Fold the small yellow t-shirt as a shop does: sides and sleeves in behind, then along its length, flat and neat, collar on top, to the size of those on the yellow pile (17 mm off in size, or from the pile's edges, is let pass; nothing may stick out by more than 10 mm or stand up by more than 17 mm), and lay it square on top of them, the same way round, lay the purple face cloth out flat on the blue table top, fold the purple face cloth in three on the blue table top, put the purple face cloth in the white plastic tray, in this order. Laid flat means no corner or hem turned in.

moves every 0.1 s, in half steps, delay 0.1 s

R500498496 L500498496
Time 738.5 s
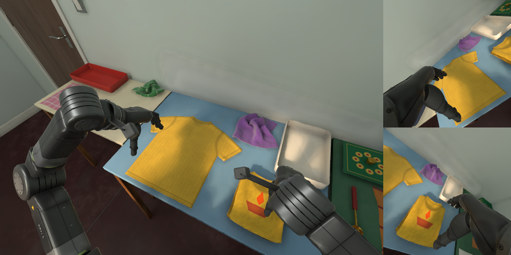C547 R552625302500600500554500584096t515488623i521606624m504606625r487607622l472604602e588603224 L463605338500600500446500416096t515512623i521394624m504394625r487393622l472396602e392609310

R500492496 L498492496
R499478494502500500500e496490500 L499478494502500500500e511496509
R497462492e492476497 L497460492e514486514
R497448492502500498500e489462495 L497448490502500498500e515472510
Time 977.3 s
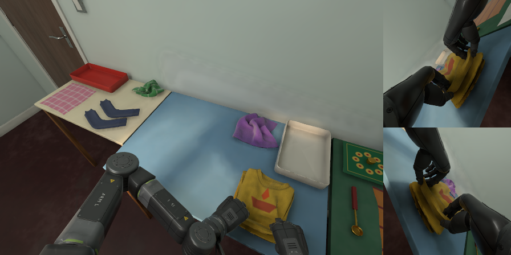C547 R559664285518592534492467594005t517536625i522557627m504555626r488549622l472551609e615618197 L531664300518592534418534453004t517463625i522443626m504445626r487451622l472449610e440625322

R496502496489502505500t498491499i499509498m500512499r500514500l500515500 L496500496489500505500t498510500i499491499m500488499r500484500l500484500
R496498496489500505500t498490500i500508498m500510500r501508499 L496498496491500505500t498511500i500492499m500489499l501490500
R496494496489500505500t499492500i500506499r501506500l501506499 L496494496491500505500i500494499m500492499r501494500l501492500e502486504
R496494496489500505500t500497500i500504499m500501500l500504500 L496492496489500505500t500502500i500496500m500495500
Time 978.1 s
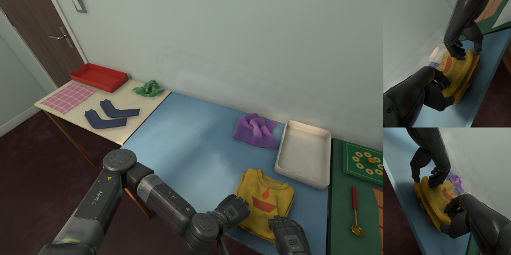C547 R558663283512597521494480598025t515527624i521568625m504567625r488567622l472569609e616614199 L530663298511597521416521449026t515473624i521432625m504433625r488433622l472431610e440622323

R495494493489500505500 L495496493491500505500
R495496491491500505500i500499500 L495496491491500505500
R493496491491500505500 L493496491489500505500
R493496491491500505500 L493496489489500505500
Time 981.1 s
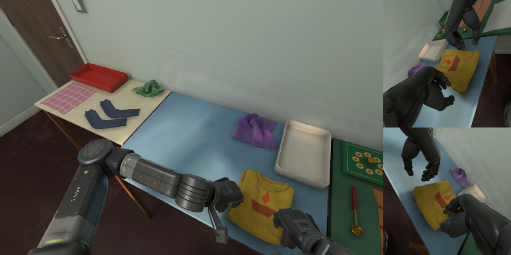C547 R558647284500600500503500600024t515527625i521566625m504567625r488567622l472569609e616602206 L521650305500600500407500463024t515473624i521433625m504433625r487433622l472431610e423611324

R505472523500512500500 L471490557498524500500
R505474525500512498500 L473492557500524500500
R505474525500512498500 L475496558500524500500
R505476525500512500500 L477498556500522500500
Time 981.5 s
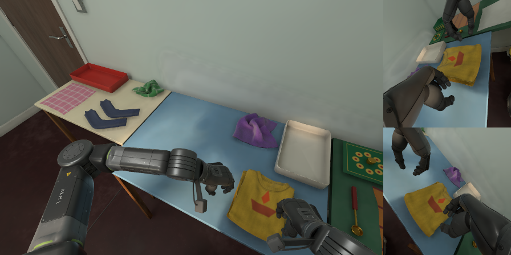C547 R559642289500600500512500599024t515527625i521566625m504567625r488567622l472569609e615600212 L516648317500600500402500479024t515473624i521433625m504433625r487433622l472431610e414609322

R503476525500512500500 L479500556500520500500
R503478527500512500500 L483500558500520500500
R501478528500512500500 L485504561500520500500
R503480529502514500500e491482529 L487506561500520500500e500500500
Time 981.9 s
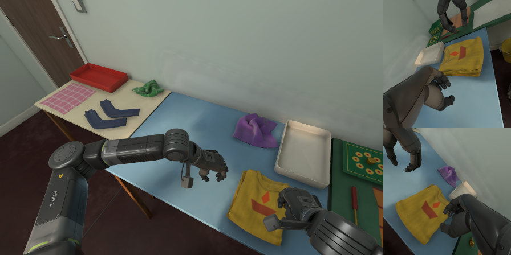C547 R560638294500600499520501598024t515527625i521566625m504567625r488567622l472569609e613598218 L512648329500600499400500493024t515473624i521433625m504433625r487433622l472431610e411610322

R501480528502514500500 L489508563502520500500e506500503
R501480528500512498500 L491508561502520498500
R500482530500512500500 L493510562500520500500
R499482530500512500500 L493514564500520500500
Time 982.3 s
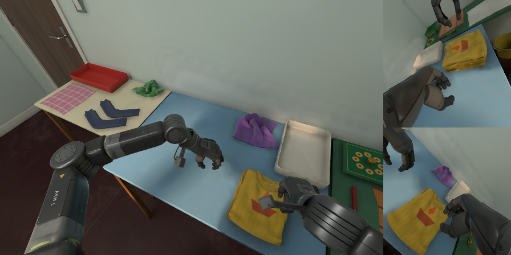C547 R560634301500600500529500596024t515527625i521566625m504567625r488567622l472569609e611595224 L510650341500600500400500507024t515473624i521433625m504433625r487433622l472431610e413611322

R499484530500512500500 L496516566502520500500
R499486528500512498500 L497518560502518500500
R498490518 L500510538500512500500
hold
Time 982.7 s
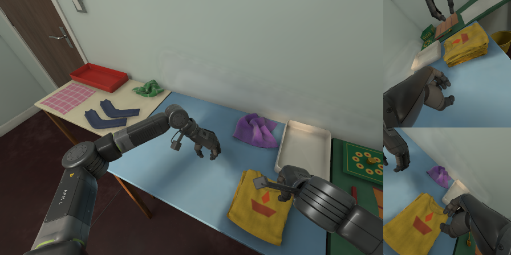C547 R560632307500600499537501593024t515527625i521566625m504567625r488567622l472569609e608593230 L509654354500600499402500520024t515473624i521433625m504433625r487433622l472431610e420613324

R500496498
L498496496502500500500
hold
hold
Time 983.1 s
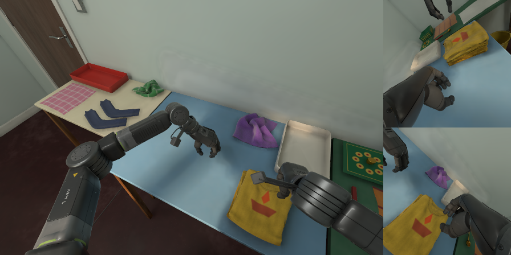C547 R560631307500600500537500593024t515527625i521566625m504567625r488567622l472569609e608593230 L509654355500600500402500521024t515473624i521433625m504433625r487433622l472431610e420613324

R500500498
L502498498
R500500496
hold
hold
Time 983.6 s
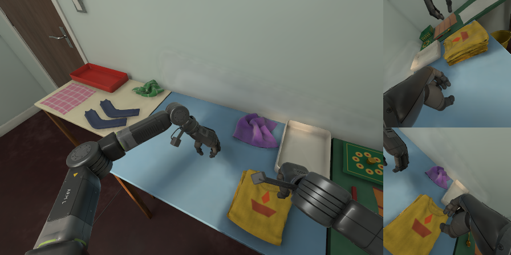C547 R560632307500600499537500593024t515527625i521566625m504567625r488567622l472569609e608593230 L509654355500600500402500521024t515473624i521433625m504433625r487433622l472431610e420613324

hold
L530496481500502498500
L560494465499506494500
L580492455499508492500e548502506
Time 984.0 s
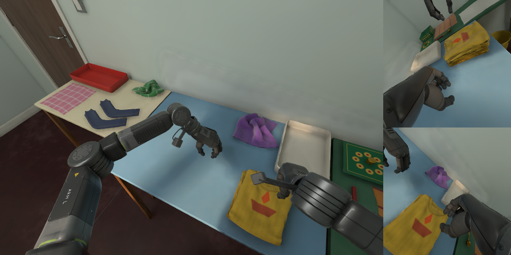C547 R560632307501600499537500593024t515527625i521566625m504567625r488567622l472569609e608593230 L515654352502600499403502523024t515473624i521433625m504434625r487433622l472431610e424614324

L578494457499506492500
L575494458499506492500
L573498458497506492500
L573500460497506490500
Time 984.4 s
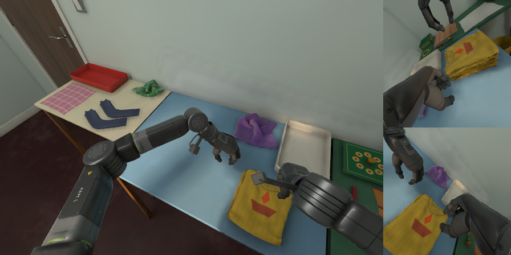C547 R560632307500600499537500593024t515527625i521566625m504567625r488567622l472569609e608593229 L530653344507600498404507527024t515473624i521433625m504434625r487433622l472431610e434615325

L573506460499506490500
L571516462499508492500e555514494
L567524463499508492500e553516492
L543518477499504494500
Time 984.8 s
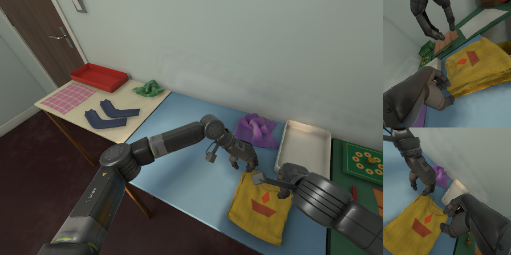C547 R561632307500600499537500593024t515527625i521566625m504567625r488567622l472569609e608593229 L545656337513599496406513532024t515473624i521433625m504434625r487433622l472431610e445618324

hold
L500498498
hold
hold
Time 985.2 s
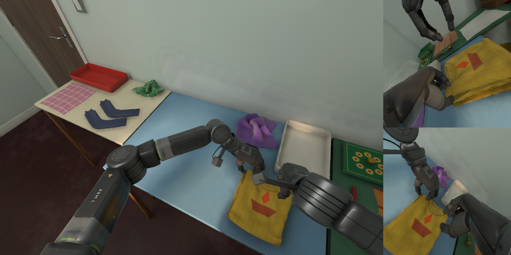C547 R560632307500600499537500593024t515527625i521566625m504567625r488567622l472569609e608593229 L548657335514599496406515532024t515473624i521433625m504434625r487433622l472431610e446619323

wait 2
L498502500
L496508500
L496510500
L496510498
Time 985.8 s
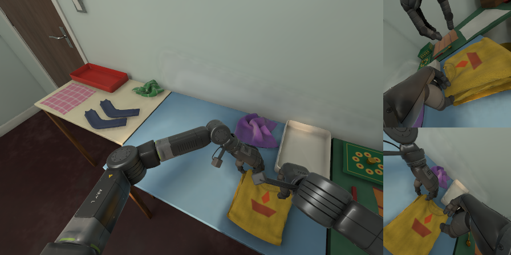C547 R561632307500600499537500593024t515527625i521566625m504567625r488567622l472569609e608593229 L547659336514599495406515532024t515473624i521433625m504434625r487433622l472431610e446620323

L498510498
L498510500
L498510500
L498510500
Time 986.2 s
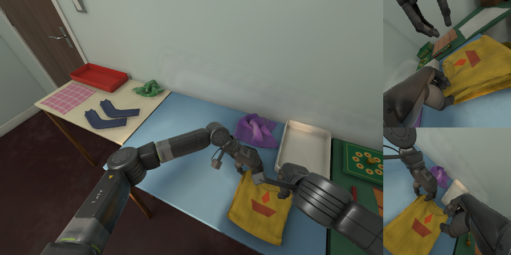C547 R561632307500600499537500593024t515527625i521566625m504567625r488567622l472569609e608593229 L547661336514599496406515532024t515473624i521433625m504434625r487433622l472431610e446621323

L498510498
L498510498
L496510498
L496508500
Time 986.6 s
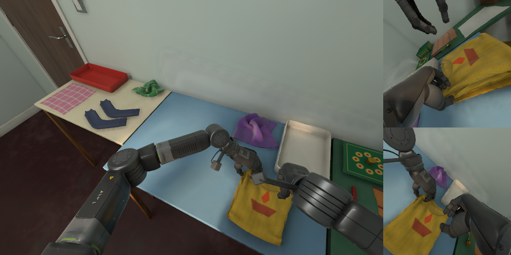C547 R561632307500600499537500593024t515527625i521566625m504567625r488567622l472569609e608593229 L547664336514599496406515532024t515473624i521433625m504434625r487433622l472431610e446622323

hold
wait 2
L496500500
L492500501i501501501
L490498501
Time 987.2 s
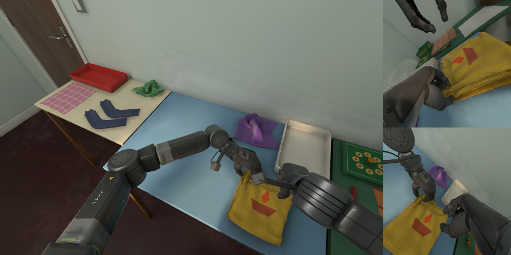C547 R561632307500600499537500593024t515527625i521566625m504567625r488567622l472569609e608593229 L547664336514599496406515532024t515473624i521433625m504433625r487433622l472431610e445623323

L490498501
L492500501m500501501
hold
Li500502499m500501500
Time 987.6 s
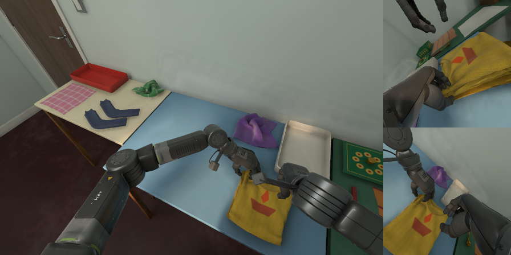C547 R561632307500600499537500593024t515527625i521566625m504567625r488567622l472569609e608593229 L545664336514599495407515532025t515473624i522433626m504433626r487433622l472431610e444623323

Li499503499
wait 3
L498498498t500495500i500506500m500506500r500506500l500506500
L500496498
L502496498i500507499m500506499r500506500l500506500
L502496498t500496500i500507499m500506499r500506500l500506500
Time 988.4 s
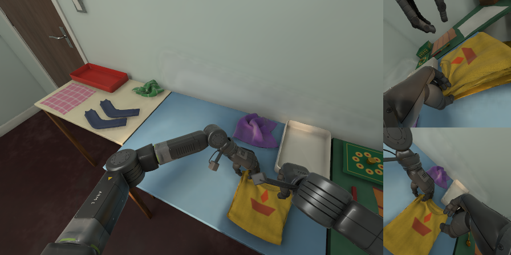C547 R561632307500600499537500593024t515527625i521566625m504567625r488567622l472569609e608593229 L546664336514599495406515532016t515469624i521438626m504438626r487438622l472436610e445622323

L502498498t500496500i500507500m500506500r500506500l500506500
L504498496t500496500i500505500m500505500r500506500l500506500
L504498496t500495500i500506500m500505500r500506500l500506499
Lt500494499i500507499m500506499r500506500l500506499
